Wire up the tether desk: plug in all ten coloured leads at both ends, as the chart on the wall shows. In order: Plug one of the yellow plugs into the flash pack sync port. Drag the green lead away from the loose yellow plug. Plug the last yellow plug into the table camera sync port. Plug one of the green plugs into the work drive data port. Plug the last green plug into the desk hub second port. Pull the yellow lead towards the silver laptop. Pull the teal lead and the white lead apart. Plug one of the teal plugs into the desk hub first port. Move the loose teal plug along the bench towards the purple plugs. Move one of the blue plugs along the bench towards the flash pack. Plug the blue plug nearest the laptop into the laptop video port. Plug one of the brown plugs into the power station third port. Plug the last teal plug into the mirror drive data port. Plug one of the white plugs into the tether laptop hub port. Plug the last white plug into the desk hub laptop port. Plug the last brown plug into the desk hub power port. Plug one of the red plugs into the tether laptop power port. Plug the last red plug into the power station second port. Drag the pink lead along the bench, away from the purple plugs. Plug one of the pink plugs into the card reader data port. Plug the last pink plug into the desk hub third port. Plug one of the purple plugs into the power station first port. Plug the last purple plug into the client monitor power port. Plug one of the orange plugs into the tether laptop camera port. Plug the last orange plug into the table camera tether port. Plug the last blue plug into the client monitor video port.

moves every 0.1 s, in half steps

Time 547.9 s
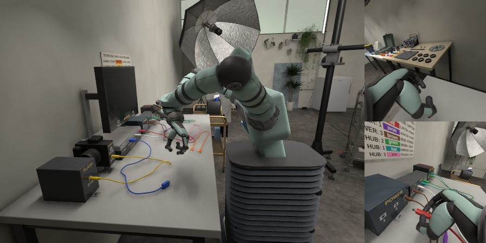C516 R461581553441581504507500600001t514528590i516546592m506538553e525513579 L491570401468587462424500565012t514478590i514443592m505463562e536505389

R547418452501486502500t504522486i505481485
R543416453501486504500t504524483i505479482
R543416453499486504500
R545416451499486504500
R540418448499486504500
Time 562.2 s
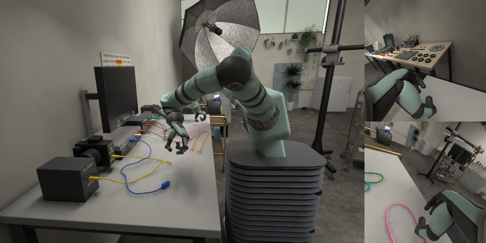C516 R528595580489597524591500541010t514523590i515555591m505537563e548522612 L491570401468587462424500565012t514478590i514443592m505463562e536505389

R502500501
hold
hold
R500498500
hold
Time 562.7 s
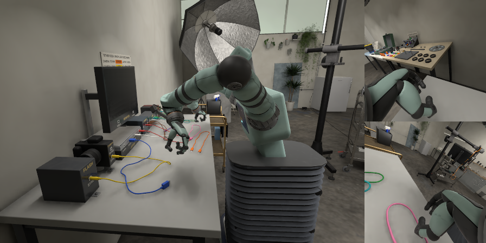C516 R527595581489597524591500541010t514523590i515555591m505537563e547522612 L491570401468587462424500565012t514478590i514443592m505463562e536505389

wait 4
R501498498
hold
hold
hold
R495506512t501505500i501495500
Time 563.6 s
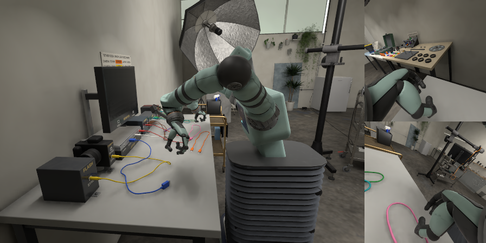C516 R527595580489597524591500541010t514523590i515555591m505537563e547522612 L491570401468587462424500565012t514478590i514443592m505463562e536505389

R487516522
R480524532i500495500
R475528538t500502500i500495500
R478524533
R484520525t500501500
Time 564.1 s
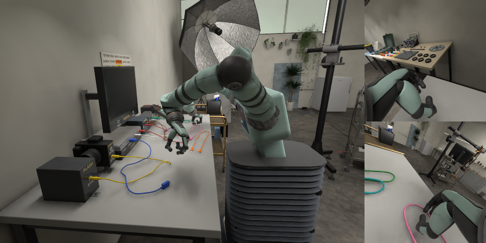C516 R522602589490597523591500541001t515528590i515548592m505537563e547525613 L491570401468587462424500565012t514478590i514443592m505463562e536505389

R492518517t500503500
R501516510t500503500
R505510511t500502498i501496498m500500499
R504504514t500501500i500499500m499500500
R503500518t500502499i500498499
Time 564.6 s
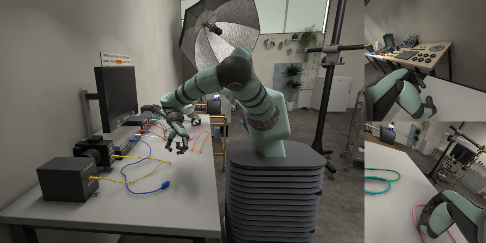C516 R521607593489597523591500541000t515531590i516545591m505537562e548527614 L491570401468587462424500565012t514478590i514443592m505463562e536505389

R504498524t500501501i500502501
R507498525i500502501
R509498527
R510498528i499502501
R510498530t499499501
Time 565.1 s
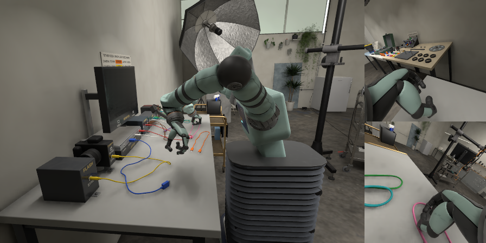C516 R522607600489597523591500541000t515533590i516547592m505537562e553527617 L491570401468587462424500565012t514478590i514443592m505463562e536505389

R513500534
R514500536
R514500538t500499501
R514500538
R513500534
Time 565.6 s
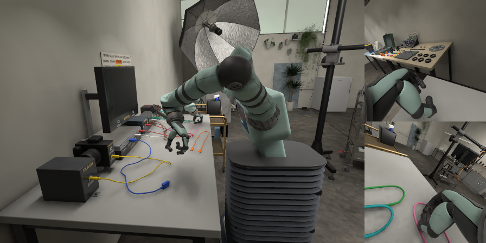C516 R526607609489597523591500541000t514533590i515547592m505537562e561526621 L491570401468587462424500565012t514478590i514443592m505463562e536505389

R511500526
R508500514502500499500t500498501
hold
hold
hold
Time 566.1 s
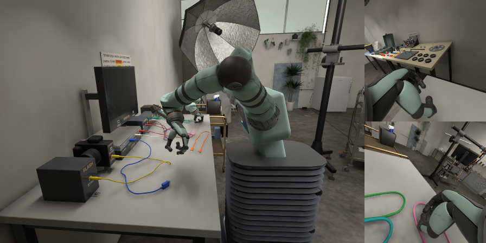C516 R527607613489597524591500541000t514532590i515547592m505537562e564527622 L491570401468587462424500565012t514478590i514443592m505463562e536505389

R505500511t501499502
R510500522
R515500531
R517500541
R521500546
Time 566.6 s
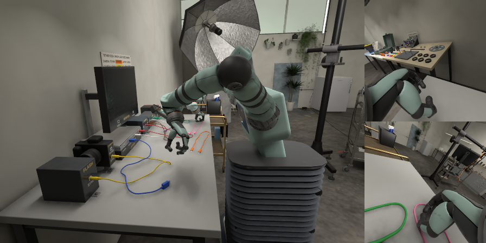C516 R530606621489597524591500541000t515532591i515548592m505537562e569527624 L491570401468587462424500565012t514478590i514443592m505463562e536505389

R521500546i500500501
R520500544
R520500542
R516500535i499500500
R514500527t499499501
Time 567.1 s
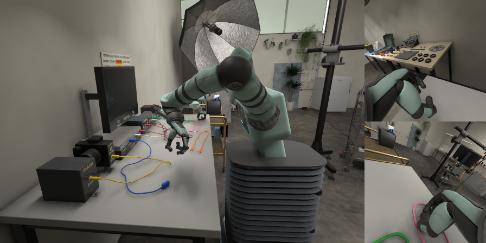C516 R535606631489597524591500541000t515532591i515547592m505537562e579528626 L491570401468587462424500565012t514478590i514443592m505463562e536505389

R508500514
Rt499499500
R502500501i500500499
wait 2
R502478499 L512504499499494502500t500502500i500498500
R500452500t500500501 L522512496495486503500
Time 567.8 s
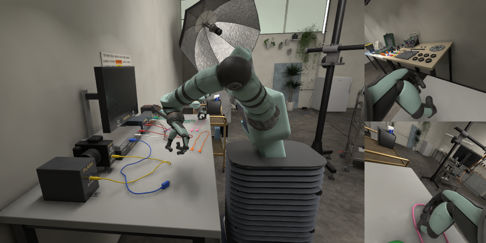C516 R535605633490597524591500541000t514531591i516547591m505537562e581529626 L492571401468586461423500563013t514479590i514443592m505463562e536505389

R493428496502500501500t500501500 L529520494491478506500
R481414491507498504500 L536528494489472507500
R455422485509496504500 L538532494489470505500
R430438478511496503500 L535530493489470505500
R414456473511496503500 L535530493489470505500
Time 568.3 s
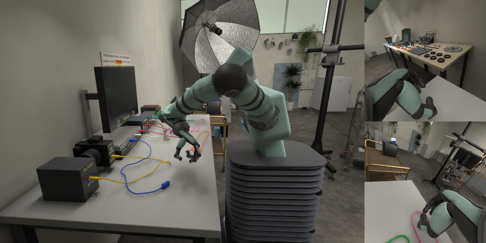C516 R525586630486595529590500543000t514532591i516547591m505537562e578525625 L501578400475580445409500542015t514480590i514441592m505463562e532510388

R410466473510496506500 L535530493488472503500
R411470470510496506500 L529522494490478503500
R417470469510496506500e414474457 L522514496494484502500
R439464452510494508500e432464454 L514506498496492501500
R470460434510494508500e456464460 L506500498
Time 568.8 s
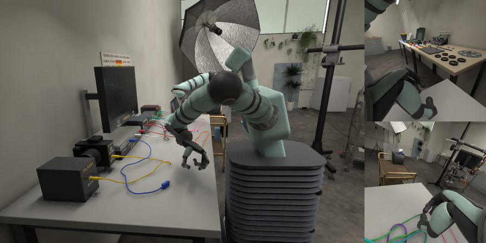C516 R502577621481591538589499546000t514532591i516547591m505537562e556518615 L508584398484574435403501525015t514480590i514441592m505463562e530515387

R516462429510496508500e488470478
R553470434510496506500e512470491
R554478448e512474492
R541486466502500501500
R521492484
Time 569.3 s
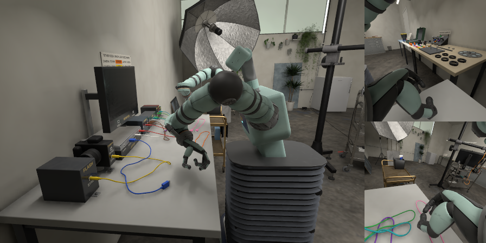C516 R510570605475586544587500549000t514532591i516547591m505537562e557510612 L508584398484574435403500524015t514480590i514441592m505463562e530515387

R507498496
hold
R502498501500500500500
hold
hold
L502498499
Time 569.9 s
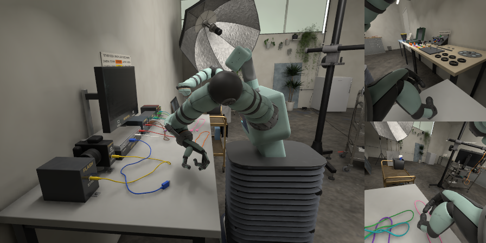C516 R511570605475586544587500549000t514532591i516547591m505537562e557510612 L508584398484574435403501525015t514480590i514441592m505463562e530515387

L501500498
hold
R504496499
hold
hold
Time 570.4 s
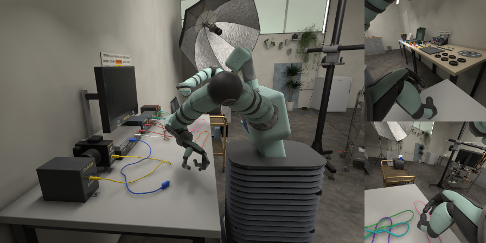C516 R511570605475586544587500549000t514532591i516547591m505537562e557510612 L508585398484574435403501525015t514480590i514441592m505463562e530515387

B500499500
B500494500
B500488500
B501482500
B502476500
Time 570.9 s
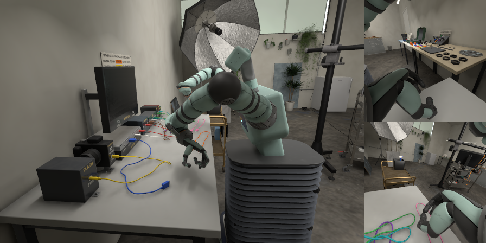C516 R511570611475586544587500549000t514532591i516547591m505537562e558510617 L508585404484574435403500525015t514480590i514441592m505463562e530515392

B502470500
B502464500
B502458500
B502454500
B503449500
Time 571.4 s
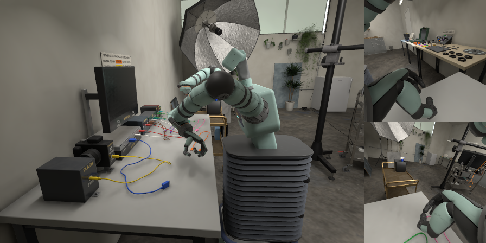C516 R512570633475586544587500549000t514532591i516547591m505537562e559510638 L509585426484574435403500525015t514480590i514441592m505463562e531515413

B503445500
B503441501
B504438501
B504435500
B504433500
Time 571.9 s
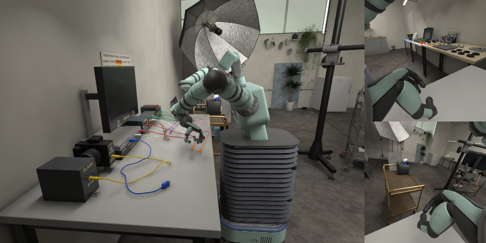C516 R513570668475586544587500549000t514532591i516547591m505537562e560510671 L510585461484574435403501524015t514480590i514441592m505463562e533515446

B504431500
B503430500
B503429500
B504429500
B504429500
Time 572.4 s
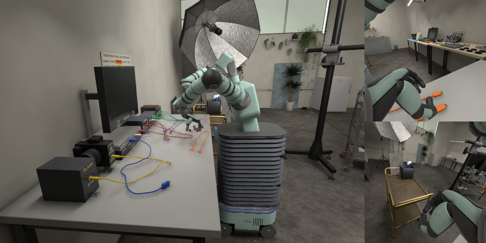C516 R515570708475586544587500549000t514532591i516547591m505537562e561510711 L512585500484574435403500524015t514480590i514441592m505463562e534515486

B504430500
B504432501
B504434501
B504436500
B503439500
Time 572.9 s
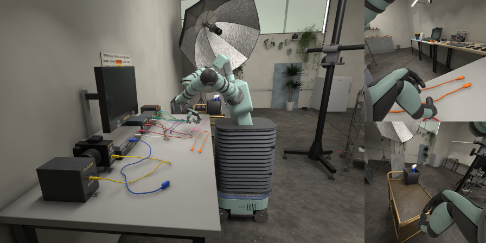C516 R516570745475587543587500550000t514532591i516547591m505537562e563510749 L514585538484574435403501524015t514480590i514441592m505463562e536515523

B503444500
L503498497 B503447500
B503452500
B502457500
B502462500
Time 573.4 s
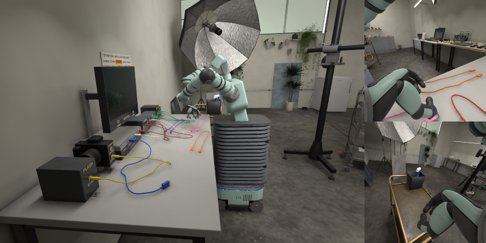C516 R517571772475587543587500550000t514532591i516547591m505537562e564510777 L515585565484574434403501524015t514480590i514441592m505463562e537515552

B502467500
B502473500
B501479500
B501485500
B500491501
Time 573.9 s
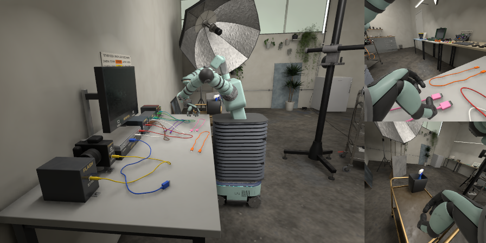C516 R517571785475587543587500550000t514532591i516547591m505537562e564510791 L515584578484574434403501524015t514480590i514441592m505463562e538515566

hold
hold
hold
hold
hold
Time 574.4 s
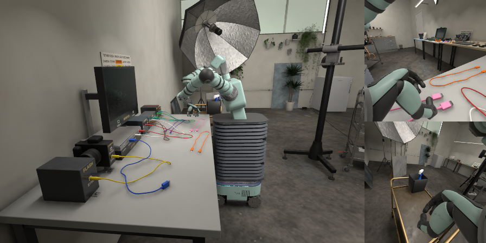C516 R517570784475586544587500550000t514532591i516547591m505537562e564510792 L516585577484574435403501524015t514480590i514441592m505463562e538515567

hold
hold
hold
L499516490
L497532482
L497536480
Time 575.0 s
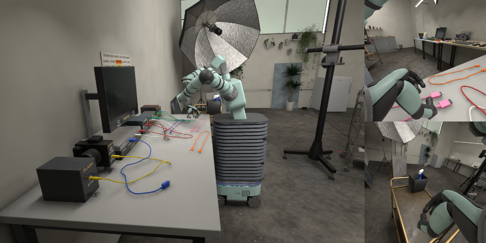C516 R517570784475587543587500550000t514532591i516547591m505537562e564510792 L515589575484574435403501524015t514480590i514441592m505463562e537517566

L497532482
L499522488502500501500
L500510494
L501502498
L502498499
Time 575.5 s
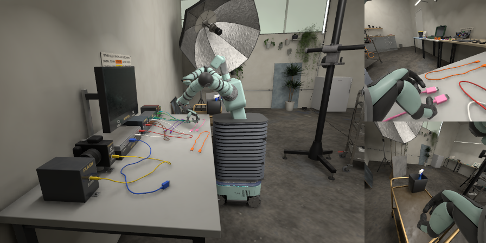C516 R517570784475586544587500550000t514532591i516547591m505537562e564510792 L514595572484574435403500524015t514480590i514441592m505463562e536521565

L502498499
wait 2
L499506490500504500500
L496516478500508500500
L492524471498506501500
L491528467499504502500
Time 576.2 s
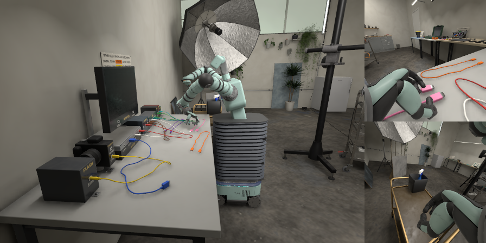C516 R517570784475586544587500550000t514532591i516547591m505537562e564510792 L513598568482574435404500527015t514480590i514441592m505463562e536522564

L492524471501504502500
L494518477
L499514488
L501510498
L499506502
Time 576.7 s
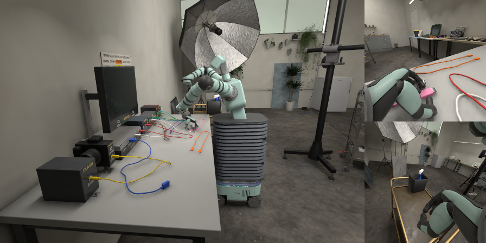C516 R517570784475586544587500550000t514532591i516547591m505537562e564510792 L511604563480574436404500529015t514480590i514441592m505463562e536526563

L493502504
L490502503
L490504503i499501500
L494506500
L499508498
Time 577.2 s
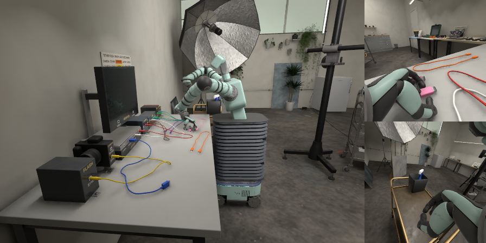C516 R517571784475587543587500550000t514532591i516547591m505537562e564510792 L508605564481574436404500529014t514480590i515443591m505463562e534526564

hold
hold
hold
Lm500500501
Lt500497500i500502501
Lt500495500i501504500
